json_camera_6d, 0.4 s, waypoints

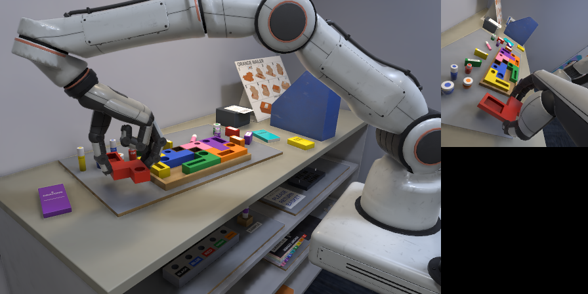R -209 35 758, -4 93 36, 86 -15 48, 65, tips 21 23 176, 34 108 178, 9 108 178, -14 60 79, -31 59 72. Base. Camera 1158, 3 -93 -36
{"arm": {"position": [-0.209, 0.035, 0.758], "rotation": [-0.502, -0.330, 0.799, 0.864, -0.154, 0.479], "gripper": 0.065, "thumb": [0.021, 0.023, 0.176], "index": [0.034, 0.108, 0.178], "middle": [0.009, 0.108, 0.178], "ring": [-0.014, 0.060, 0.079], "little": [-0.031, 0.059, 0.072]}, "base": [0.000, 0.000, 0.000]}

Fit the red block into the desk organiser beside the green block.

{"arm": {"position": [-0.177, 0.025, 0.787], "rotation": [-0.088, -0.367, 0.926, 0.996, -0.008, 0.092], "gripper": 0.050, "thumb": [0.023, 0.050, 0.171], "index": [0.033, 0.095, 0.176], "middle": [0.008, 0.095, 0.175], "ring": [-0.014, 0.061, 0.079], "little": [-0.030, 0.059, 0.072]}, "base": [0.000, 0.000, 0.000]}
